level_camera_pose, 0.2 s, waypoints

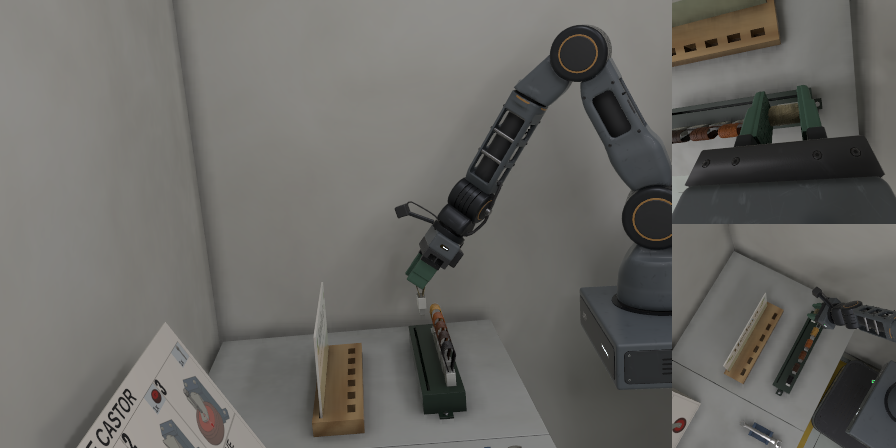R 120 449 1460, -63 78 1, 2 1 100, 30. Camera 602, -2 22 98, 100 10 0
R530612615437578501502501600030

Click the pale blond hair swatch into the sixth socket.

R534618615437578502503500600000
